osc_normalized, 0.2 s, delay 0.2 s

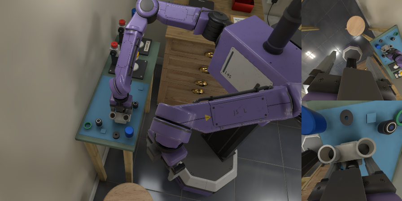R 511 -267 46, 0 0 -100, 76 -65 0, 71. L 576 113 405, 0 0 -100, 0 -100 0, 94. Camera 749 259 1012, -34 -44 -83, -85 53 6

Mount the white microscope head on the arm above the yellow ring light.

[-0.003, 0.001, -0.002, -0.004, 0.001, 0.000, 0.03, 0.000, 0.000, 0.000, 0.000, 0.000, 0.000, -1.00]
